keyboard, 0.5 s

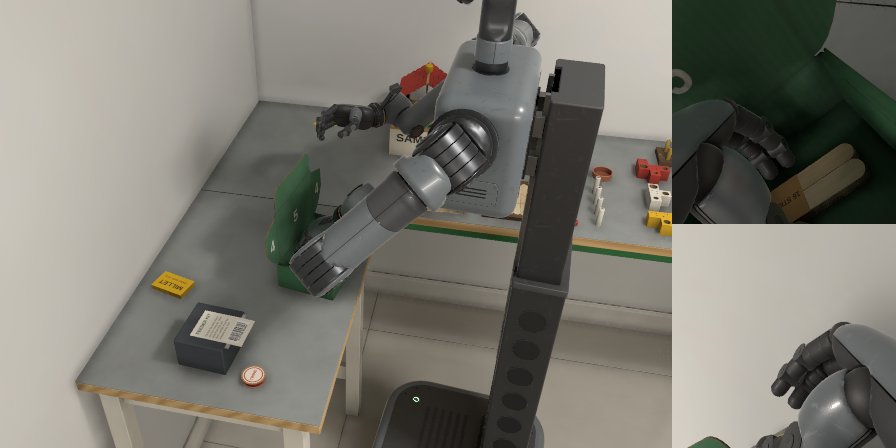R -14 902 1576, -42 8 -90, -90 -12 41, 34, tips 17 21 124, 26 72 125, 6 72 124, -15 73 121. L -32 1121 1356, 0 100 1, 93 1 -38, 49, tips 17 -12 123, 26 -78 125, 6 -78 124, -15 -79 121. Base. Camera 1152, 0 61 80, 100 1 0

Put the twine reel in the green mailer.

R> x1 L> a11 r75 s42 q6 z17 thumb 0 13 1 index 1 -13 0 middle 0 -11 1 ring -1 -10 0
